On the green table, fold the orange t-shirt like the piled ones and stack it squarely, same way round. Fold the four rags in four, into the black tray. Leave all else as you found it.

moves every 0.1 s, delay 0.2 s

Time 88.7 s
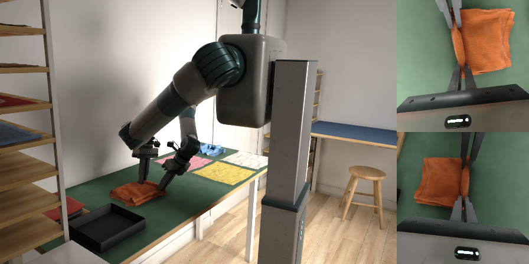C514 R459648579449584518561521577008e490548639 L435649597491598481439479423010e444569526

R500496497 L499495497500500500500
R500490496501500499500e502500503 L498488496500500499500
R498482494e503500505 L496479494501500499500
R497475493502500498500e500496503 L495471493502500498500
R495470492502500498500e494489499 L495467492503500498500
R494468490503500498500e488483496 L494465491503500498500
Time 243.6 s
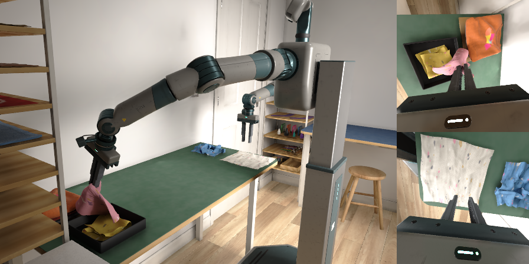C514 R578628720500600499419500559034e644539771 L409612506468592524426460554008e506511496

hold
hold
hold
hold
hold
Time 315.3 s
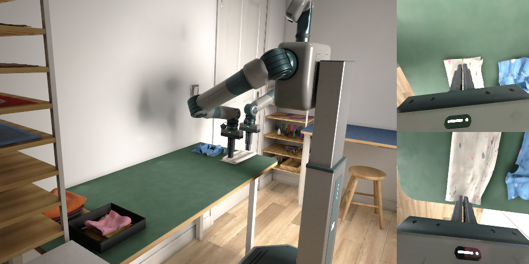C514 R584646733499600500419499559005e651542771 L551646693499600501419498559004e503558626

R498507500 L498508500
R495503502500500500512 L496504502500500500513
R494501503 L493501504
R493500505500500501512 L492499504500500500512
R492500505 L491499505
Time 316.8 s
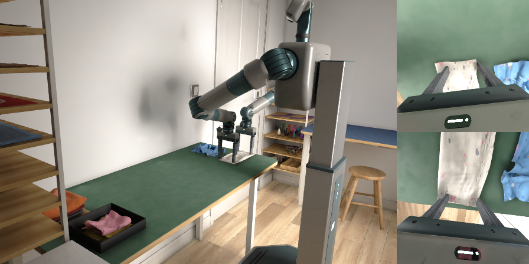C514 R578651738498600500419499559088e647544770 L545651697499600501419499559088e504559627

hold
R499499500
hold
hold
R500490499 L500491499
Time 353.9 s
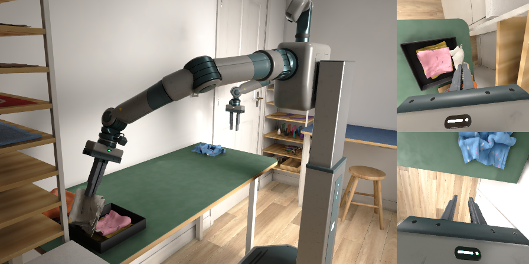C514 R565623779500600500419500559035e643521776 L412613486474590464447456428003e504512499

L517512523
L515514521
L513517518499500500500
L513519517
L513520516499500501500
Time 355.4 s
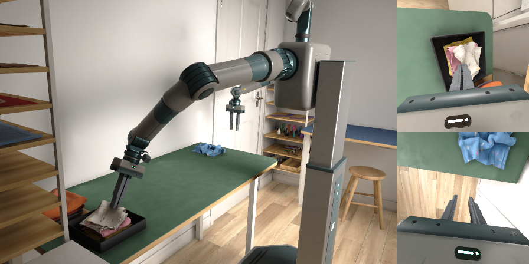C514 R565623779500600500419500559035e643521776 L426634505471587461448451430003e502517502

hold
hold
hold
hold
L502500502
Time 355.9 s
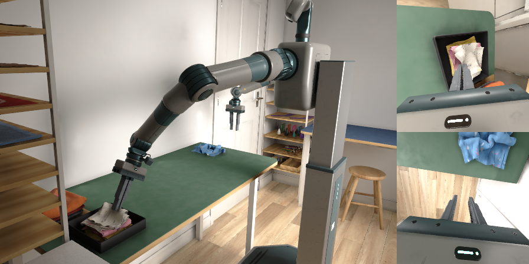C514 R565623779500600500419500559035e643521776 L427637506470587460448450430003e501519503

L502501503
L502502505
L503503506
L503503507
L503503506
L502502505
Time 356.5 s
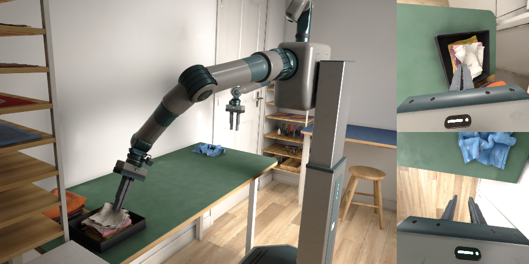C514 R565623779500600500419500559035e643521776 L428638507470587460448450430003e501519504

L502501504
hold
hold
hold
hold
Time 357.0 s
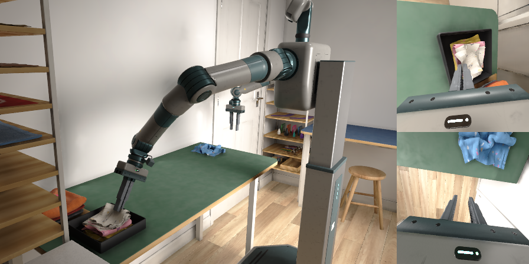C514 R565623779500600500419500559035e643521776 L428639509471587460448450430003e500520504

L502499501503500498505
L503499502505500497512
L503499503508500495500
L503499503509500494509
L503499503509500494500
L503499503509500494500
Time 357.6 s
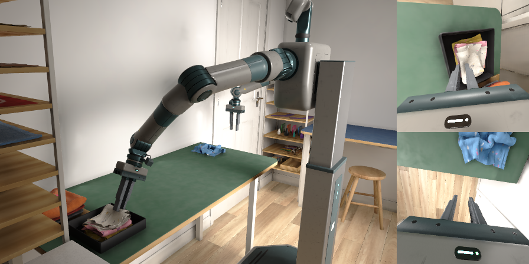C514 R565623779500600500419500559035e643521776 L429639510474590464447456428024e500520504

L504498505509500494500
L505495506509500494500
L507488509509500494500
L508479511508500495500
L510470514506500496500
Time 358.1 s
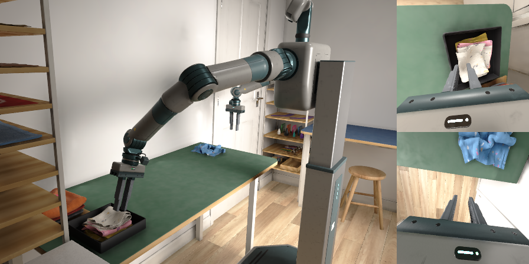C514 R565623779500600500419500559035e643521776 L430639511482595475443469424024e501518503

L511463516504501497503
L511460518503502498500
L510459519502503498505
L510464521502504497500
L511470524502505497500
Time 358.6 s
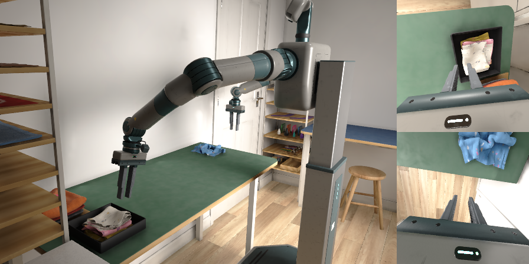C514 R565623779500600500419500559035e643521776 L433627517486597482441477422030e505513498

L512477527502506497500
L512481529502507497500
L513484532502508497500
L514486534503508496503
L515488538503509496500
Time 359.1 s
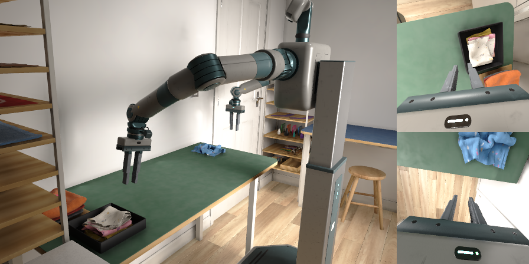C514 R565623779500600500419500559035e643521776 L437617526489598485435481426030e507510495

L515489540503508496500
L516491543503508497500
L516492544503508497500
L516494543503508497500
L514495539502507497500
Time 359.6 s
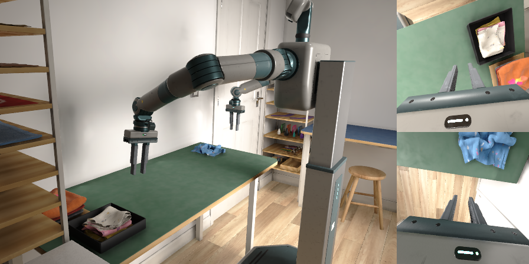C514 R565623779500600500419500559035e643521776 L443613541492599490426487434033e506510496

L512496533502505497500e488503511
L510497526502504498500e490500509
L507498516
hold
hold
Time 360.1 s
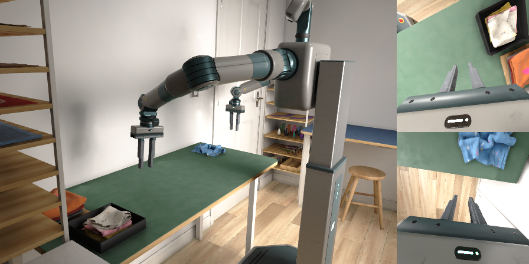C514 R565623780500600500419500559035e643521776 L447612554495600493421491439033e503511500

hold
hold
L504499509500502500500
L509499520500505500500
L515499536501508499500
L520500547501511499500
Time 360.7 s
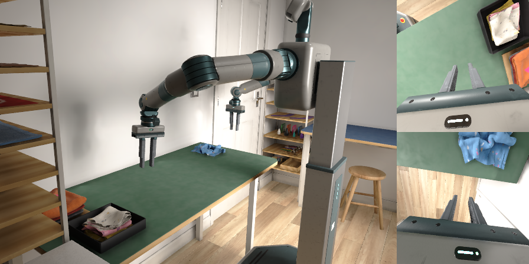C514 R565623779500600500419500559035e643521776 L448612556495600493420492440033e502511500

L524500555501512498500
L526500559501513498500
L526500561502513498500
L527500561502514498500
L527501561502514498500
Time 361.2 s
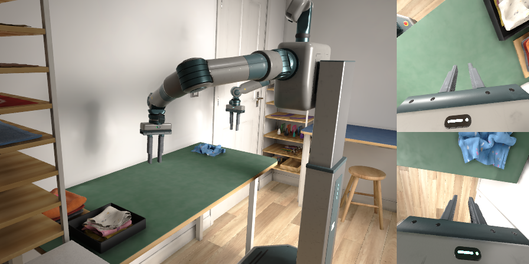C514 R565623780500600500419500559035e643521776 L455612572496600495413494451033e497513507

L527501560502514498500e475510538
L527502560502514498500
L527502560502514498500
L527501560502514498500
L528502560502514498500
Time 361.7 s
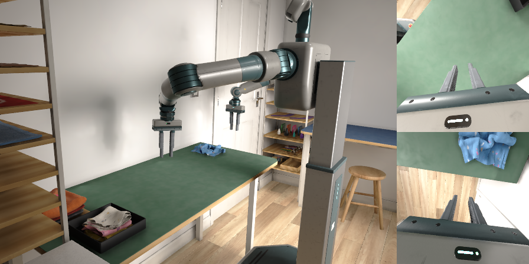C514 R565623780500600500419500559035e643521776 L466613595498600498405497468033e489518519

L528502560501514499500
L528502559501514499500
L527502559501514499500e482513554
L527503559501514499500e483510558
L527503559501514500500e485510561
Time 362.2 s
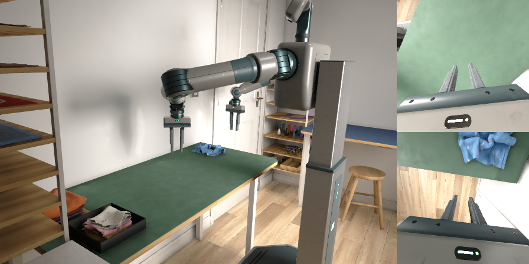C514 R565623780500600500419500559035e643521776 L476614618500600499401499486033e481523537

L527504559500514500500
L527504559500515500500
L527504559500515500500
L528505559501515500500
L528506559501514500500
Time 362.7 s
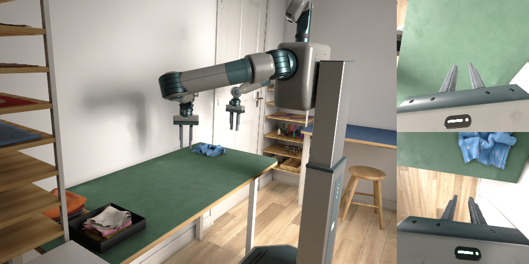C514 R565623780500600500419500559035e644521776 L487616641500600499400500504033e476527559

L528507558501514500500
L528507558501514500500e506511565
L528508558501514500500e508508565
L528508558500515500500
L528508557500515500500
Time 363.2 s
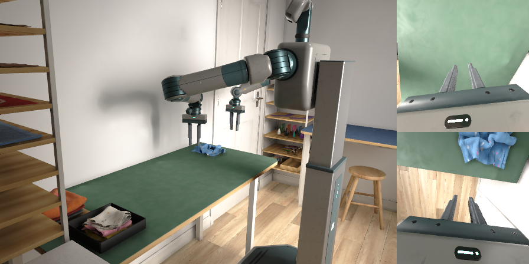C514 R565623780500600500419500559035e644521776 L497618663500600500403501523033e476532583

L529509556501514501500
L529510555501513501500
L529511555501512501500
L529513555501511501500
L529515554501509501500
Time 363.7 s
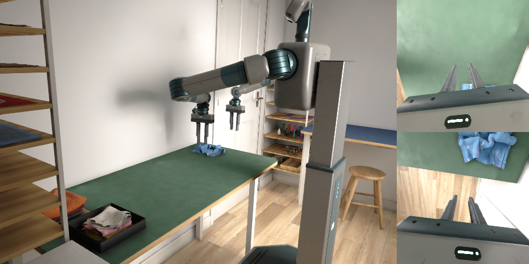C514 R565623780500600500419500559035e644521776 L509622685500600499409500541033e482535607

L529518554501509501500e533513555
L529519552501508501500e535511553
L527519548501508501500
L524517542502507501500
L520514534
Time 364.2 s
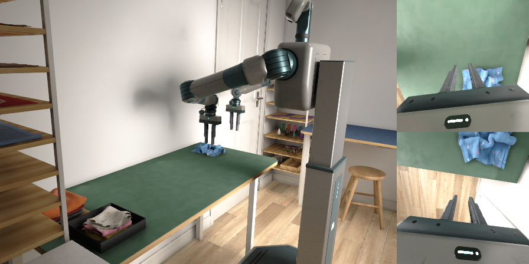C514 R565623780500600500419500559035e644521776 L520629706499600500415500553033e494540628

L515510525501504500500
L509506515
hold
hold
hold
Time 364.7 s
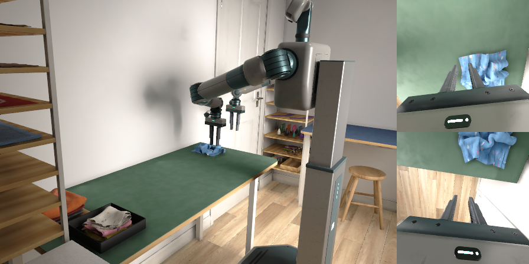C514 R565623780500600500419500559035e643521776 L528634719499600500419499559033e505543640

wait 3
L500499498
hold
hold
L500504498
L500509498
L500518497
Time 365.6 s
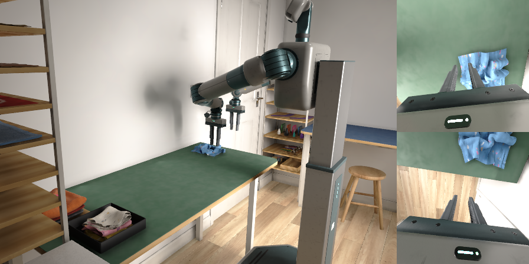C514 R565623780500600500419500559035e643521776 L528635720499600501419499559033e505543641

L500524497
L500528497
L501529498
L501528498
L500525498
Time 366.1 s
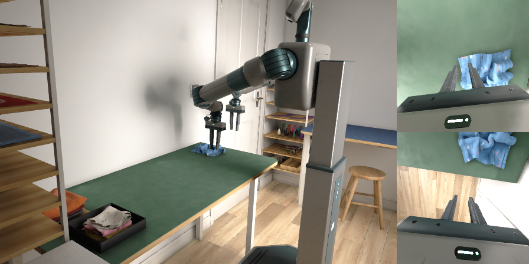C514 R565623780500600500419500559035e643521776 L528641720499600500420499559033e507547641

L500520498e509509504
L500515499
hold
hold
hold
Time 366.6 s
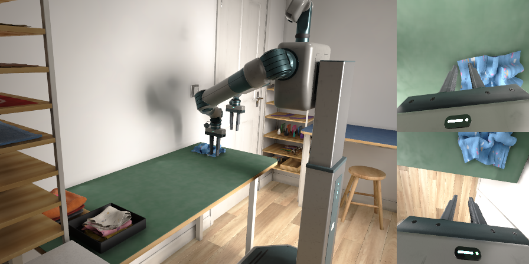C514 R565623780500600500419500559035e644521776 L528651719499600500419499559033e511552641

hold
L499501499501500501496
L498501500501500501490
L497501501
L496501501500500500495
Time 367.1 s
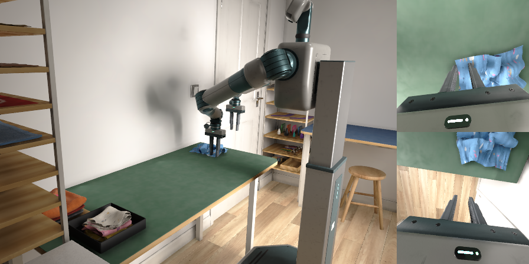C514 R565623780500600500419500559035e643521776 L528652720499600501420499559024e511552642

L495501502
L495501502500500500495
L495501501
L495501501501500501494
L495501501
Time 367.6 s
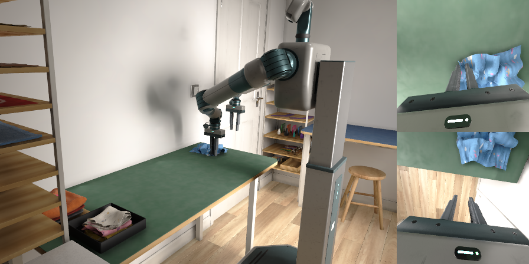C514 R565623780500600500419500559035e643521776 L527652721499600500420499559015e512552642

L495501501500500501495
L495501501500500500495
L495501501
hold
hold
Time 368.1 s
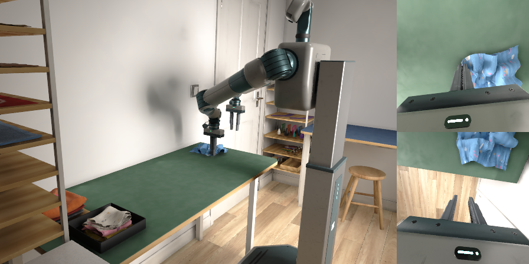C514 R565623780500600500419500559035e643521776 L525652722499600501420499560002e512552643

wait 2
R499500495e495497500 L499500497
R497501491500499500500e492499499 L499498496
R493502484 L499496493
R491504478500498500500 L498494491499500500500
R490505474500498500500 L499493488499500499500
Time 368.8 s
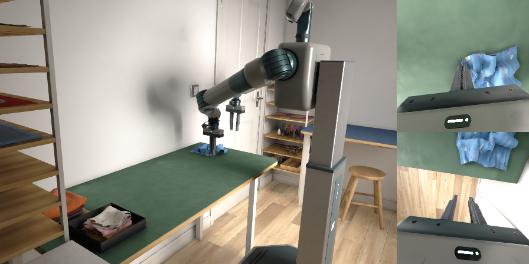C514 R565623779500600500419500559035e643521776 L525652722499600501420499560002e512552643

R489506473500498500500 L498493487
R488506473500498500500 L498494486
R488507473500497500500 L498495485
R488507473500497500500 L498496484
R488508473500497500500 L497496482
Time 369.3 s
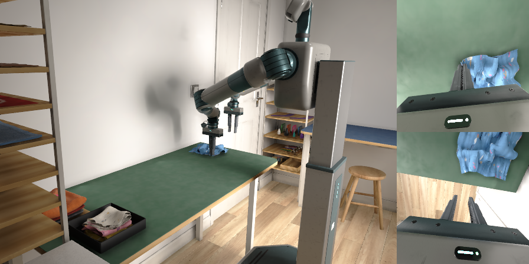C514 R560625771500600499418500557035e638522775 L524650718500600500420500560002e509551640

R488508474500497500500 L498497481
R488508474500497500500 L496497479
R488508474500497500500 L497498478
R489508474500497500500 L496498477
R489508475500497500500 L497498477
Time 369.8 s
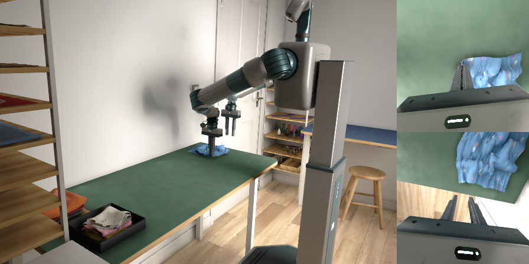C514 R555629761500600499415500553035e632525773 L523649712500600500420500560002e504551634

R491507479500497500500 L497498478
R492505483 L498499482
R494504487 L498499486
R496502491500499501500 L499499491
hold
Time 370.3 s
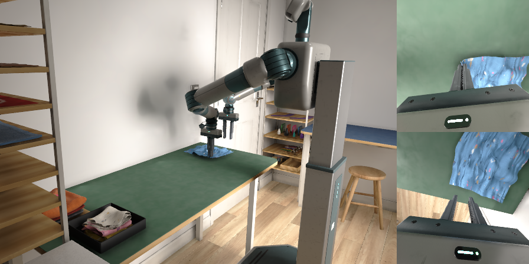C514 R551632753500600499414501550035e626528771 L521648704500600500420500559002e499551627

hold
hold
hold
R503500492500501500500e495499499
R505502485500502500500
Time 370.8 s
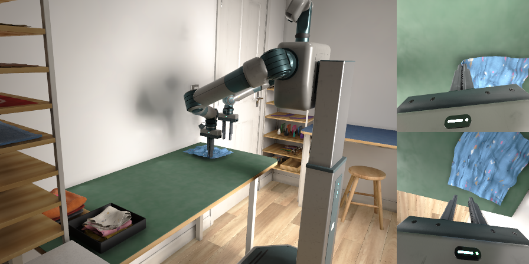C514 R550633751499600499413500549035e625529771 L521648702500600500420500560002e498551626

R508505475501504500500
R510508468501505500500
R511513466501506500500
R511516468500507501500
R509519473500507501500
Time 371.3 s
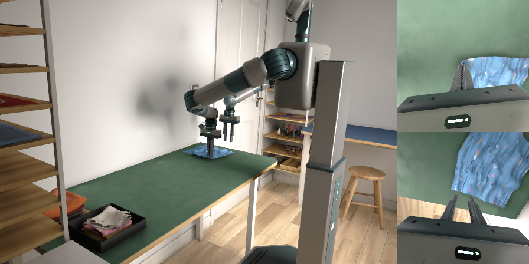C514 R552635744500600500415500553035e625529771 L521648702500600500420500560002e498551626

R507520478500507501500
R505522484500506501500
R503524490
R501525495500503500500
R501524497
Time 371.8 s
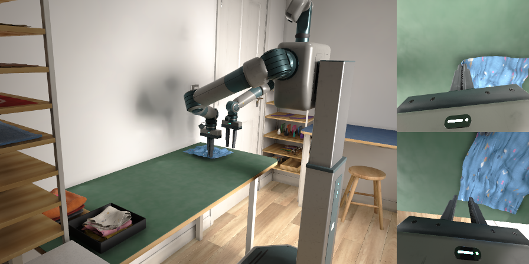C514 R555643735498600500420499560035e624536769 L521648702500600500420500560002e498551626

R500520498
R501515499
R500509499
hold
hold
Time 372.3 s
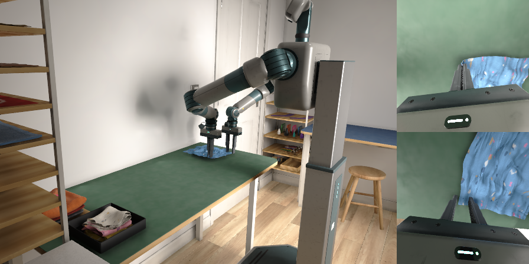C514 R555651735499600500421499562035e623541767 L520648702500600500420500560002e498551626

hold
R499500499500500500496
R498500500500500500490
R497500501
R497500501500500500495
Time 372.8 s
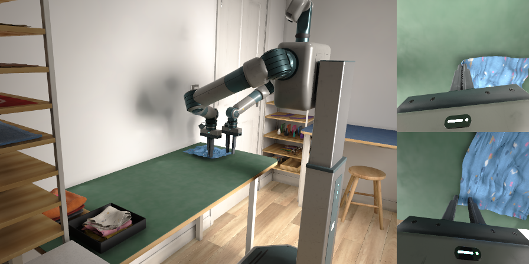C514 R555652735498600500421499562025e623542766 L521648702500600500420500560002e498551626

R496500502
R497500502500500500495
R496500502
R497500502500500500496
R496500502
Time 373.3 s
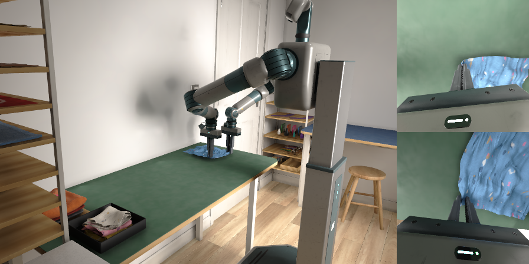C514 R554652736499600500421499562014e622542766 L521648702500600500420500560002e498551626

R496500502500500500495
R496500503500500500495
R496500503
hold
hold
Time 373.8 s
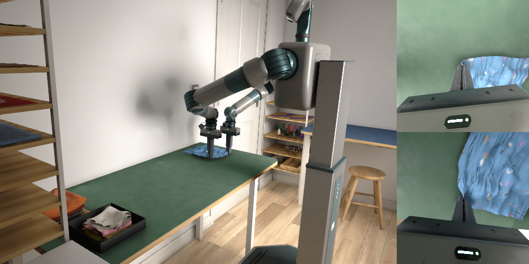C514 R552652737499600500421499562003e621542766 L521648702500600500420500560002e498551626

hold
hold
R502495497 L503497494
R503488494500499500500 L506493488e494495494
R506480488500498500500 L511489479e489493487
R508475482500497499500 L516486472
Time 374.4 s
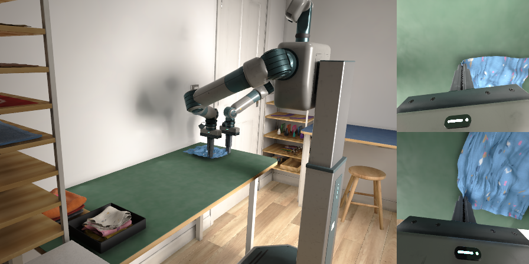C514 R552652737499600500421499562003e621542766 L521648702500600500420500560002e498551626

R511477476e497489503 L518487466
R512482471499498499500 L519488463
R515488467 L518491461
R516491463 L518493460
R519493461 L519495460
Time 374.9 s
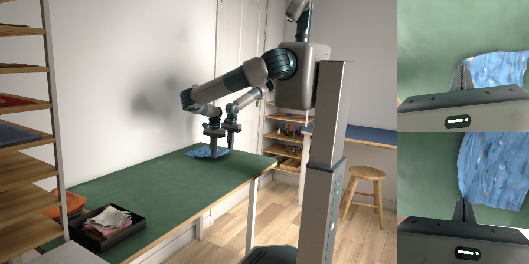C514 R554644731499600500420500560003e621538767 L526644692500600500420500560002e493548619

R522495460 L521496462
R525497463 L524497464
R528500466 L527500467
R530503469 L530503469e500508490
R532505471e505511497 L532505471
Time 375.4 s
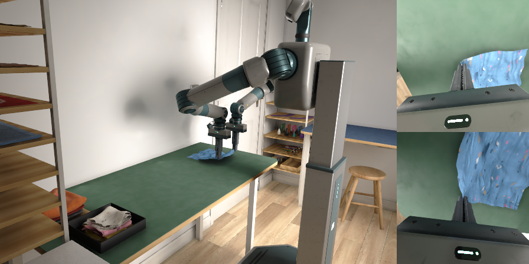C514 R561642717500600499419500559003e621540767 L533642678500600500420500559002e489549610

R533507472 L532506472
R533508472 L533507472
R533508472 L533509472
R533508472 L534509473
R533508474 L534508474
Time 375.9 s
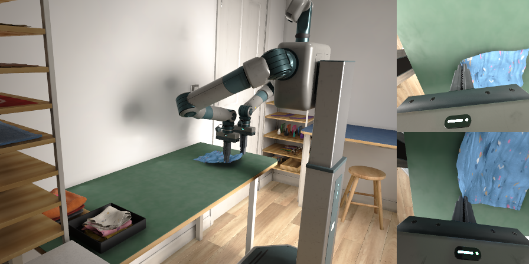C514 R572644705500600499419500559003e624545765 L544644667500600500420500560002e490553606

R533508475 L534508475
R531508478e508515495 L531507478
R529507480 L528507480
R523506484 L523506484
R518504487 L518505487
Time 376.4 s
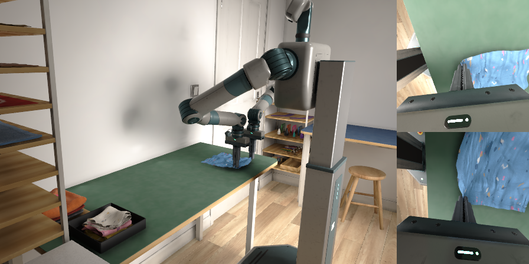C514 R585647695500600499419500559003e628552763 L556648657500600500420500560002e493561604

hold
hold
L503500498
hold
hold
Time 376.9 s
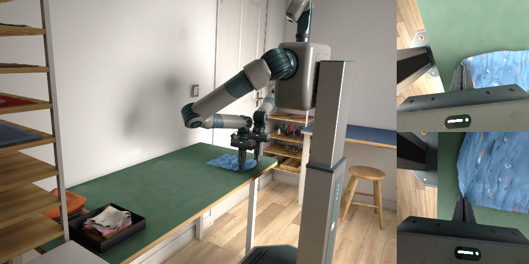C514 R591649691500600499419500559003e630555762 L562649652500600500420500560002e496565603

hold
R498496501 L498496501
R495492503 L495492503
R490486507 L490486506
R487482509 L486482509500500499500
R484479511499500498500 L483479510499500498500
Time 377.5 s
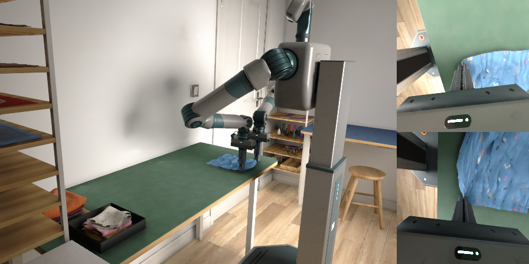C514 R591648691500600499419500559003e630555762 L562649653500600500420500560002e496565603

R483477511498500497500 L482477511498500497500
R482477512497500495500 L482477512497500495500e486475504
R482477512496500495500 L482477512496500495500
R482479513496500494500e487474507 L482479512496500494500
R481481513496500494500 L481481513496500494500
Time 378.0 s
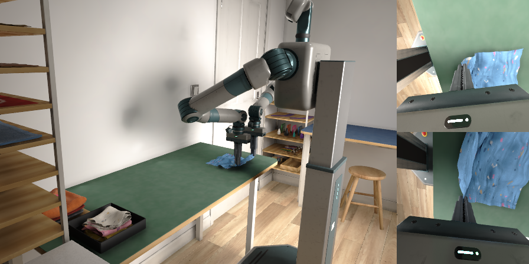C514 R585641696502600497419503559003e627548765 L556641657503600498420503560002e491558604

R480483514496500493500 L481483513495500493500
R479485514495500493500 L479485514495500493500
R479487514495500492500 L478487515495500492500
R478489515494500492500 L478490515495500492500
R477492515494500492500 L478494515495500492500
